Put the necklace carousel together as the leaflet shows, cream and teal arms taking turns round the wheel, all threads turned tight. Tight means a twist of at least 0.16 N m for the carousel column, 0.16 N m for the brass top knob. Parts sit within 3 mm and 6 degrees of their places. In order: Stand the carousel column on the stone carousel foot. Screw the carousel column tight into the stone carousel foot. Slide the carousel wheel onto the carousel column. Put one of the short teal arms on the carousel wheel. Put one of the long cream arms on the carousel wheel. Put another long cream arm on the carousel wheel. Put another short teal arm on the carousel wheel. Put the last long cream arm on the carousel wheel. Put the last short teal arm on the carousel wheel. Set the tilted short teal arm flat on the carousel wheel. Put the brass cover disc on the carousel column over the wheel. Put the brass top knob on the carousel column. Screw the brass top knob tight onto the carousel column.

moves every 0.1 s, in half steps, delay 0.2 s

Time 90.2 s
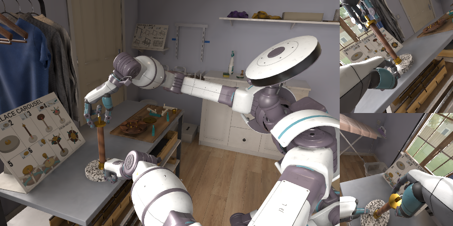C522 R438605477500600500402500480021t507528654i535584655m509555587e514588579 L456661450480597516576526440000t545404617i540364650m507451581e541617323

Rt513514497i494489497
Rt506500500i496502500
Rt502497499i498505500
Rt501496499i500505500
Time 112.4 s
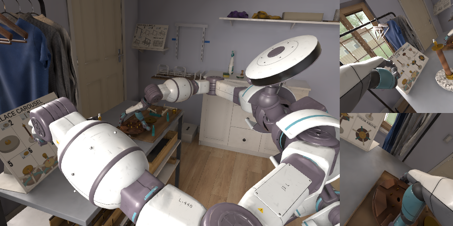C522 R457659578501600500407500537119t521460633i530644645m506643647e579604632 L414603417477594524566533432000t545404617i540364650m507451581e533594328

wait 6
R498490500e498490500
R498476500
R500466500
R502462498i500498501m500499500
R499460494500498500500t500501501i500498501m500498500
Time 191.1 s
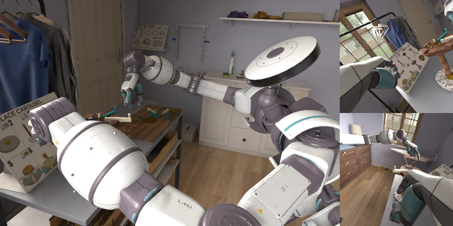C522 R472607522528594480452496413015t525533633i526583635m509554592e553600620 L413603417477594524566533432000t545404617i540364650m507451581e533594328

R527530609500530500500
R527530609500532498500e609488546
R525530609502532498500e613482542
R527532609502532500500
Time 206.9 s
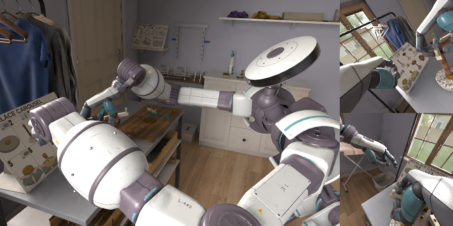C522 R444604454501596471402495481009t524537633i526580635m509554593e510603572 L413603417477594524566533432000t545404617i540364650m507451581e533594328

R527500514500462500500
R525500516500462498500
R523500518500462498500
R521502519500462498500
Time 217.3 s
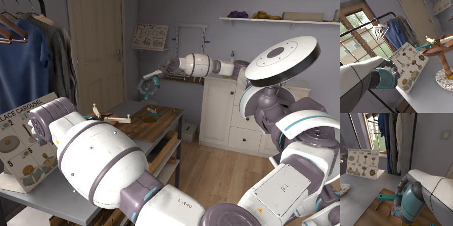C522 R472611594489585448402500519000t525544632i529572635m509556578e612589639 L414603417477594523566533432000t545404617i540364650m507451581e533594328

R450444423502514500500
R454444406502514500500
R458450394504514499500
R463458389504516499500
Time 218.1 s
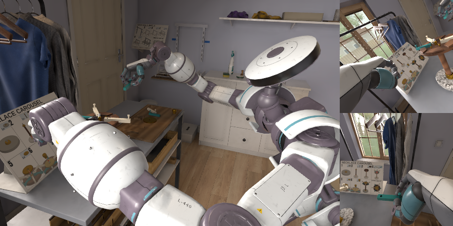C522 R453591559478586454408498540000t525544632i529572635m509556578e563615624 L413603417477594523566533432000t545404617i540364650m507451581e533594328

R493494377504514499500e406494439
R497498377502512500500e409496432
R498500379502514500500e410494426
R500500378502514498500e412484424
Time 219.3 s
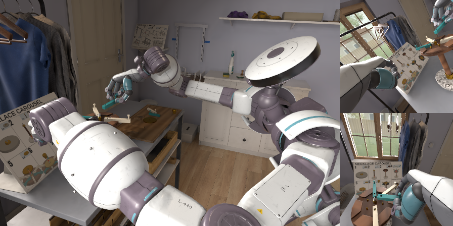C522 R450593493469589466422497562000t525544632i529572635m509556578e523596593 L413603417477594524566533432000t545404617i540364650m507451581e533594328

hold
hold
hold
hold
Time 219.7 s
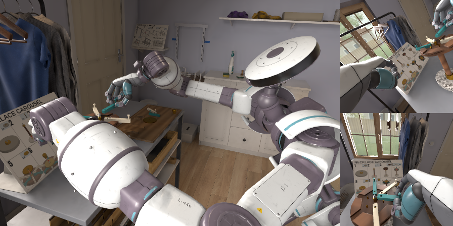C522 R450595494469589465421497562000t525544632i529572635m509556578e524597594 L413603418477594523566533432000t545404617i540364650m507451581e533594328

R501504504502504500500
R503510504504508499500
R502514502504508497500
R500516500502506498500
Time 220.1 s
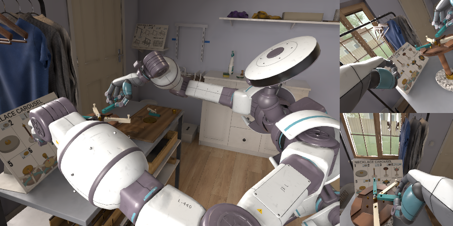C522 R450595494469589466422497563000t525544632i529572635m509556578e523596593 L413603418477594523566533432000t545404617i540364650m507451581e533594328

hold
R500504502t504512495i501487493
hold
hold
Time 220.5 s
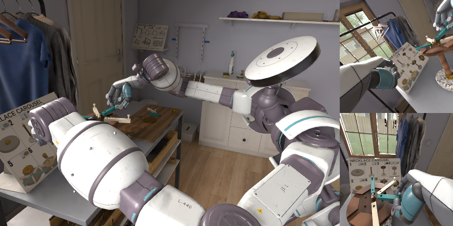C522 R450598494469590468425497566000t525544632i529572635m509556578e523597593 L413603417477594523566533432000t545404617i540364650m507451581e533594328

hold
R500502500502496500500
R500506500502494500500
R500510500502494500500
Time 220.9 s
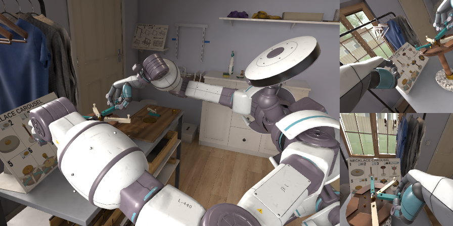C522 R450598495469590469425497566000t526543633i529572635m509556578e523597593 L413603417477594523566533432000t545404617i540364650m507451581e533594328

R500514500
R500514500496500501500
R500514502492500503500
R503514504489500508500
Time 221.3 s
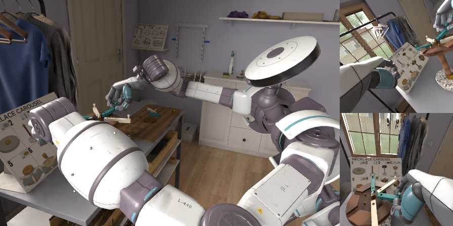C522 R450600494470590469422496563000t526543633i529572635m509556578e524599594 L413603417477594523566533432000t545404617i540364650m507451581e533594328

R503516504486500511500
R502514502485500509500
R500512502489500506500e517514519
hold
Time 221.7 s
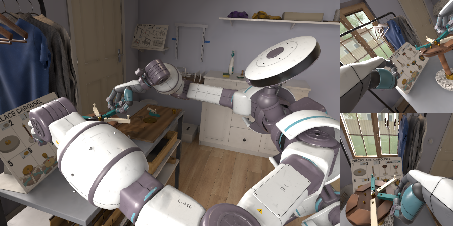C522 R450603495465585461423497563000t526543633i529572635m509556578e527604598 L413603417477594524566533432000t545404617i540364650m507451581e533594328

R500502500498500502500
hold
hold
Rt502509496i500490494
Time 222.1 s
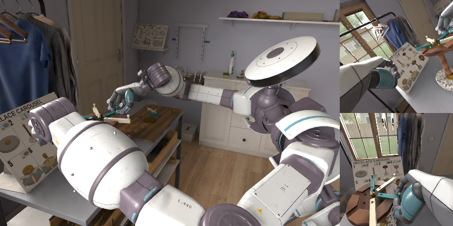C522 R450604495463583458423498563000t526543633i529572635m509556578e529604599 L413603417477594524566533432000t545404617i540364650m507451581e533594328

Rt501503499i500497498
Rt500499500i501500500
Ri501501500
Rt500499500
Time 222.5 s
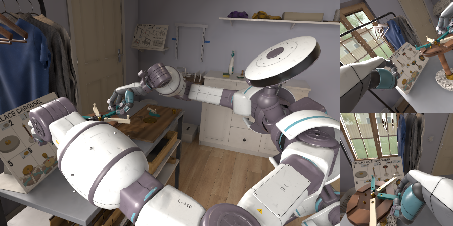C522 R450604495463583458423498563002t526543633i529573635m509556578e529604599 L413603417477594523566533432000t545404617i540364650m507451581e533594328

Ri500501500
Rt501497500i500503500
Rt500493500i499508500m500499504
Rt499491500i497509500m500498509
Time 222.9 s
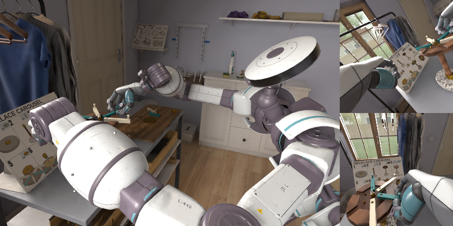C522 R450604495463583458423498563004t526541633i529575635m509556578e529604599 L413603417477594523566533432000t545404617i540364650m507451581e533594328

Rt498495500i497506500m500498509
Ri498502500m500499508
Rm500500506
hold
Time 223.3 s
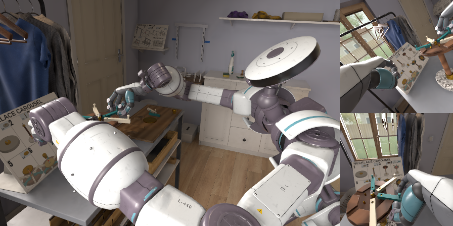C522 R450604495463583458423498563014t525534633i526583635m509554589e529604599 L413603417477594523566533432000t545404617i540364650m507451581e533594328

R498500502
R496496503t500499500
R498478502
R503458506
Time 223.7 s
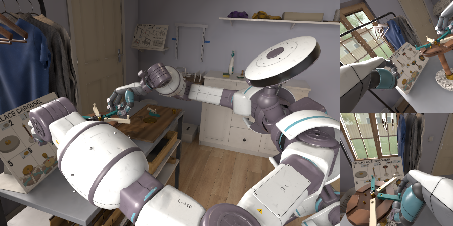C522 R450603495463583458423498563015t524534633i526583635m509554592e529604599 L413603417477594523566533432000t545404617i540364650m507451581e533594328

R518458523502494498500
R535478549504488497500
R551506574504482497500e580500578
R560528587505480495500e603506592
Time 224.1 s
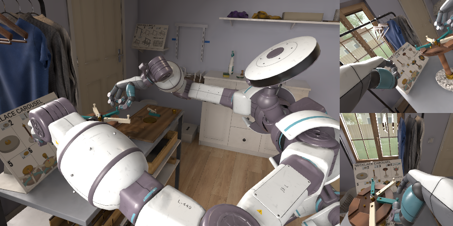C522 R453597499466584458420498560015t524533633i526583635m509554592e532602603 L413603417477594524566533432000t545404617i540364650m507451581e533594328

R562540591505478495500e619508593
R564542589505478495500e629508590
R564542589505478495500e638502584
R564542591507478495500e642490573
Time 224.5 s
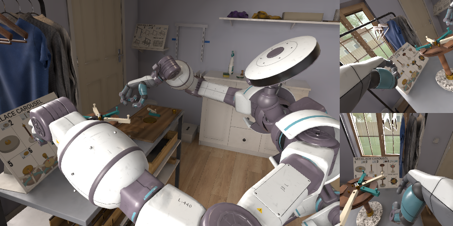C522 R466604517474586457412498548015t524533633i526583635m509554592e555603621 L413603418477594524566533432000t545404617i540364650m507451581e533594328

R564540591508476497500
R564542591506476497500
R564542589506478497500
R562540589506478497500
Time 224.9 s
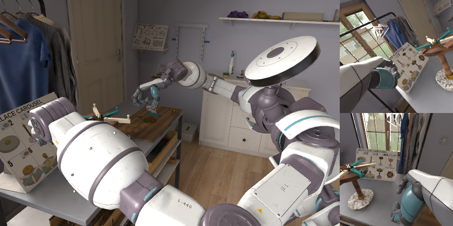C522 R480612535483589458406497533015t524533633i526583635m509554592e585600634 L413603417477594524566533432000t545404617i540364650m507451581e533594328

R562540589508478497500
R562542591508478497500
R561542593508478497500e634448499
R555542596506478497500e620452492
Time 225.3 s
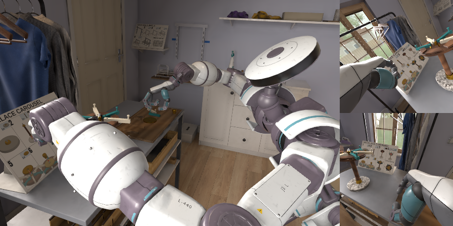C522 R493621553491591461402498518015t524533633i526583635m509554592e616590639 L413603417477594524566533432000t545404617i540364650m507451581e533594328

R545540600506476499500e599462487
R536540603508476499500
R524536607510476498500
R513534609510474498500
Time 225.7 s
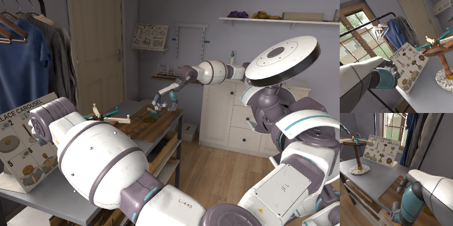C522 R503629573498593464400498502015t524533633i526583635m509554592e637581637 L414603417477594524566533432000t545404617i540364650m507451581e533594328

R499532612510474500500
R487530612508474501500
R472526610508474501500e469526509
R462522608510474500500e447530511
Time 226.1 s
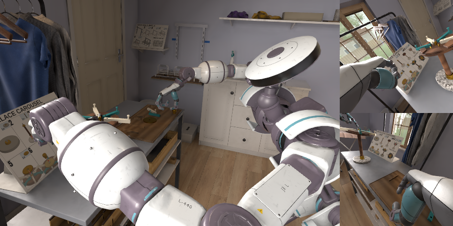C522 R504635596503595470401498484015t524533633i526583635m509554592e640581636 L414603417477594524566533432000t545404617i540364650m507451581e533594328

R453518605510476500500e435530511
R446516602510478500500e429532510
R442514599509478503500e418532508
R440514600509478503500e414532505
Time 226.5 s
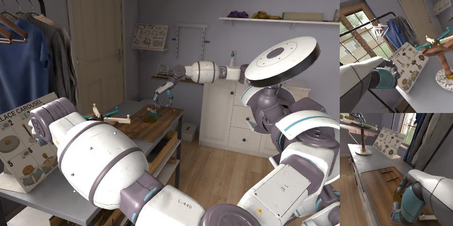C522 R496639618507597476405499468015t524533633i526583635m509554592e628587638 L413603417477594523566533432000t545404617i540364650m507451581e533594328

R442516599509478503500e409536501
R440512600511478502500
R440514600511478502500
R442514599509480505500
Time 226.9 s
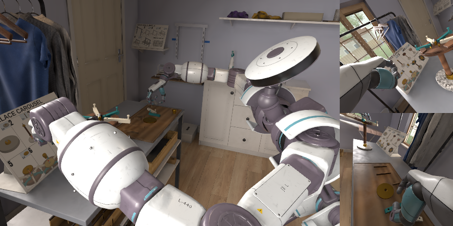C522 R484642638509598481412499453015t524533633i526583635m509554592e610594639 L413603417477594523566533432000t545404617i540364650m507451581e533594328

R447520592509482505500e389526482
R453526579509484503500
R470532548506488501500
R487538520
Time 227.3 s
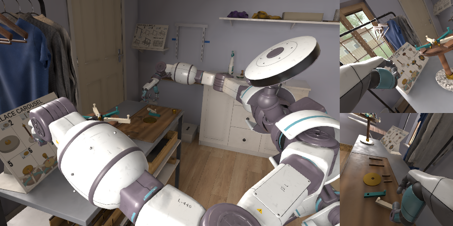C522 R474646657508599486419498441015t524533633i526583635m509554592e588600635 L413603418477594523566533432000t545404617i540364650m507451581e533594328

R497526507
hold
hold
R500500498502500500500
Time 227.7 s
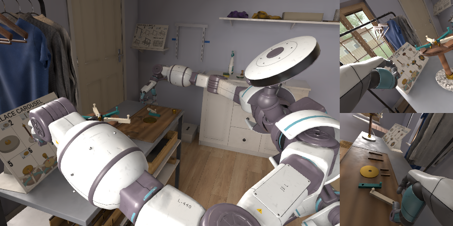C522 R472651660508599488420499439015t524533633i526583635m509554592e583602634 L414603417477594523566533432000t545404617i540364650m507451581e533594328

hold
hold
R510506486
R521512470
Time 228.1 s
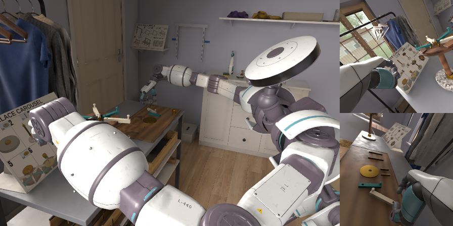C522 R472652660508599488420500439015t524533633i526583635m509554592e584602634 L413603417477594523566533432000t545404617i540364650m507451581e533594328

R533520454
R538522449
R531528456500498500500
R521532470t500501500i500498500
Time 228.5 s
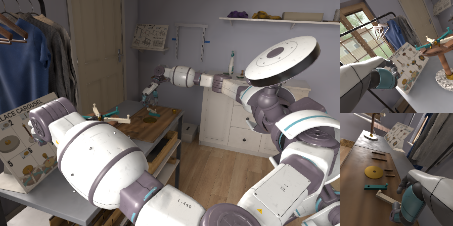C522 R478655652509599489420500439015t524533633i526583635m509554592e595601637 L413603417477594524566533432000t545404617i540364650m507451581e533594328

R509534484i500498499
R503532493t500506499i500494498m500500498
R500518500t500502500i500499500m500500501
Rt500504499i500496499m500500499
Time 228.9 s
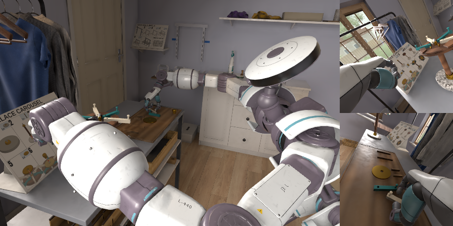C522 R480661648509599489421500439012t524535633i526580634m509554592e599600637 L413603417477594524566533432000t545404617i540364650m507451581e533594328

R500498500t500507497i501492497m500500497
Rt500499501i500500501m500500501
Rt500500502i500499502
Rt500501502i500498502
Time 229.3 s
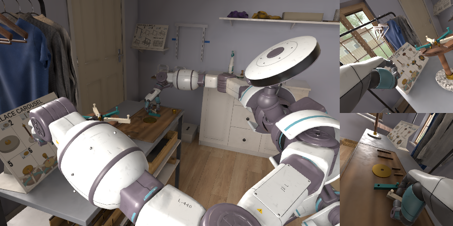C522 R480662648509599489421500439004t524540631i527574633m509554590e599600637 L413603417477594523566533432000t545404617i540364650m507451581e533594328

Rt500504501
Rt500505500i501495500
Rt500500499i500498500
Rt500504498i500496498m500500498
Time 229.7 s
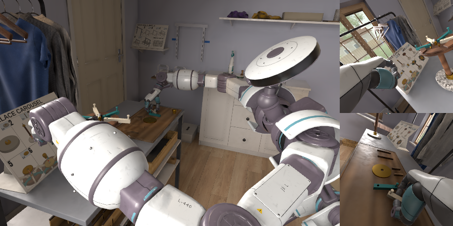C522 R480662648509599489421500439002t524541634i527573636m509554593e599600637 L413603417477594523566533432000t545404617i540364650m507451581e533594328

Rt501509495i501492495m500500496
Rt502514493i503488493
Rt502513494i502489494m500500496
Ri502488494m500500496
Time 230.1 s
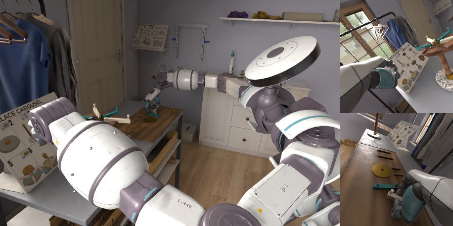C522 R480662648509599489421500439000t524542632i527572635m509554590e599600637 L413603417477594523566533432000t545404617i540364650m507451581e533594328

Rm500500496
Rm500500496
Rt502513494m500500496
R500488500
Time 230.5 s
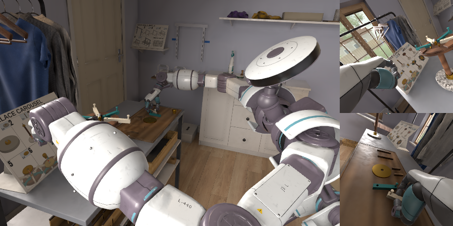C522 R480662648509599489421500439000t524543633i527572635m509554585e599600637 L413603417477594523566533432000t545404617i540364650m507451581e533594328

R500466500m500500496
R494444491500502500500
R486432478500506500500
R472430456500510500500m500502499
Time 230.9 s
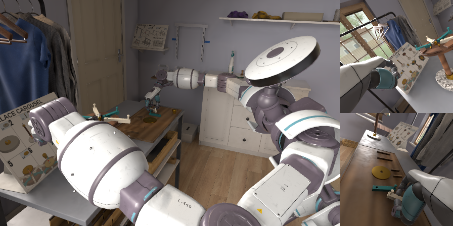C522 R480658648509599489421500439000t523543633i527572635m509554580e599600637 L413603418477594523566533432000t545404617i540364650m507451581e533594328

R459432436498516500500
R448436420498518498500
R445436416498520498500e475494496
R445436416498520500500
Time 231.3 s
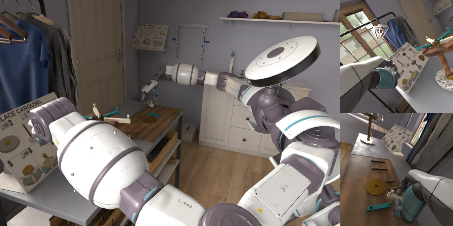C522 R472642636508599487415500447001t523543633i527572635m509556579e597599637 L413603417477594523566533432000t545404617i540364650m507451581e533594328

R447434418496520501500
R447438416496520501500
R445438418498520500500
R445438416498520500500
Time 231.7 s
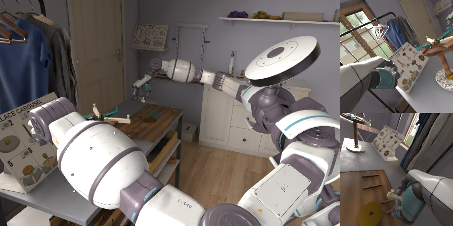C522 R461629619507599485408500460001t523543633i527572635m509556579e590598636 L414603417477594523566533432000t545404617i540364650m507451581e533594328

R445436416498520500500e447488485
R447436418498520502500e444486483
R447434416498520502500
R447438416496520501500
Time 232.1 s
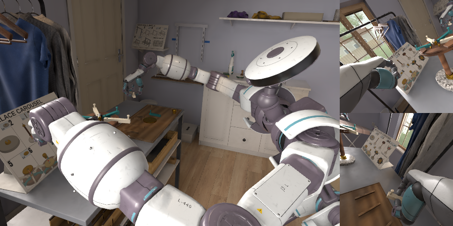C522 R450616602504598483404499473001t523543633i527572635m509556579e579596633 L413603417477594523566533432000t545404617i540364650m507451581e533594328

R447438414496520501500
R450442411498520500500
R454446406498520502500e436478468
R459450402498520502500t503513495
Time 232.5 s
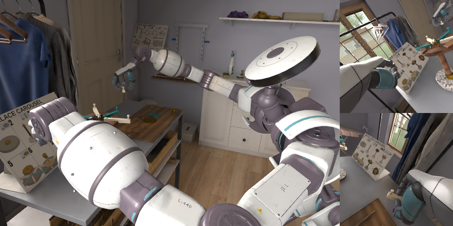C522 R439604585502598480401499488001t523543633i527572635m509556579e565594627 L413603417477594523566533432000t545404617i540364650m507451581e533594328

R464454399498520502500
R468462394498522502500
R471466391498522502500e440478459
R477474388498522500500e444476459
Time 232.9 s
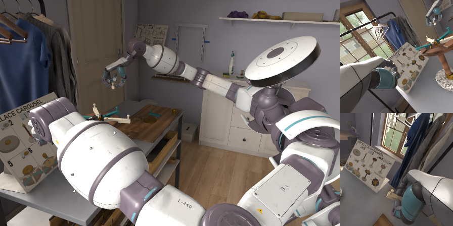C522 R431595564498598479400498502001t524543633i527572635m509556579e552590620 L413603417477594523566533432000t545404617i540364650m507451581e533594328

R482476385498520500500e441478453
R488486384498520500500e443484453
R492490382498520502500e443484449
R498496383498520502500e447488450
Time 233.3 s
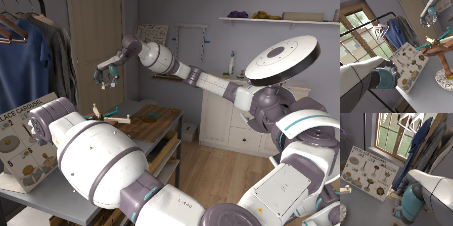C522 R426590541494597478402498517001t524543633i527572635m509556579e541586611 L413603417477594523566533432000t545404617i540364650m507451581e533594328

R500496380498520502500e444484443
R502500382498520500500e445484440
R502498380498520502500e442482431
R502502382498520502500e443482427
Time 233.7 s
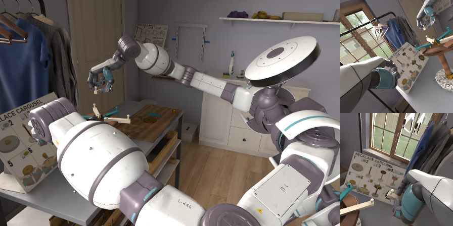C522 R426589517490597478405497531001t524543633i527572635m509556579e529583599 L413603417477594523566533432000t545404617i540364650m507451581e533594328

R502500380498518502500t504512494i503487492e444478420
R502500382498518500500
R502500380498520500500
R500502382500520502500e446480398
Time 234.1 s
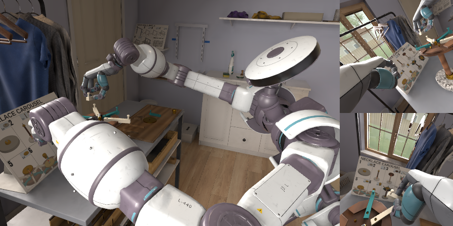C522 R426589493486596478410497544001t525543633i528572635m509556579e518579584 L413603417477594523566533432000t545404617i540364650m507451581e533594328

R502500380500520502500e452478395
R503504386498518502500e458482398
R503510396498516502500e465486404
R501524425500514502500
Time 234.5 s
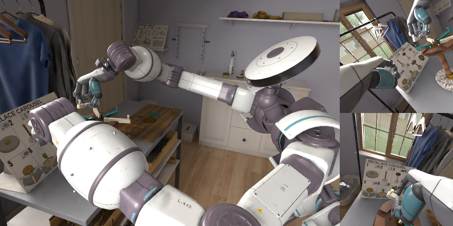C522 R426590469482596479417496556001t525543633i528572635m509556579e507576563 L413603417477594523566533432000t545404617i540364650m507451581e533594328

R501536459
R498532488
R498518502498500500500
hold
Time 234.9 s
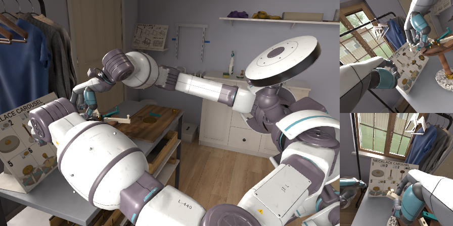C522 R426595458480596481421495561001t525543633i528572635m509556579e504577553 L413603417477594524566533432000t545404617i540364650m507451581e533594328

hold
hold
R500508500502496500500
R500516502504494501500
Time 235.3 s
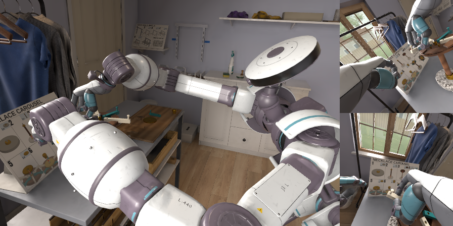C522 R426596459480596480421496561001t525543633i528572635m509556579e504577554 L414603417477594523566533432000t545404617i540364650m507451581e533594328

R501514504
hold
R500498500500498500500
hold
